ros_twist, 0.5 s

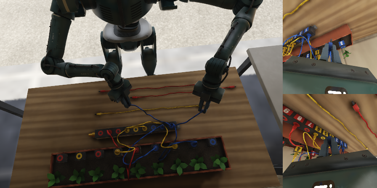R 463 -20 950, 42 24 -88, -77 61 -21, 11. L 542 318 1015, 49 -9 -86, 58 78 25, 11. Base. Camera 752 58 1729, -40 -1 -92, 8 100 -4

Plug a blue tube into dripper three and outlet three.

right_twist: {linear: {x: 0.087, y: 0.129, z: -0.010}, angular: {x: 0.52, y: -0.29, z: -0.31}}
right_gripper: {position: 0.000}
left_twist: {linear: {x: 0.119, y: 0.051, z: 0.011}, angular: {x: -0.45, y: -0.42, z: 0.37}}
left_gripper: {position: 0.000}
cmd_vel: {linear: {x: 0.000, y: 0.000}, angular: {z: 0.000}}
